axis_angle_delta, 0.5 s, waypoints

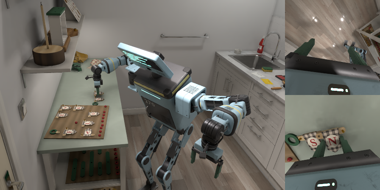R 162 -609 35, -2 -1 -100, -57 -82 1, 47. L 428 579 214, 0 0 -100, 0 -100 0, 110. Base. Camera 1192 918 977, -64 -61 -47, -71 71 4

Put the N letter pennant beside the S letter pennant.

right position: 0.0 0.2 -0.6; rotation: -0.01 -0.53 -0.85 0.1; gripper: 3.7
left position: 0.0 0.0 0.0
base: 0.0 0.0 0.0
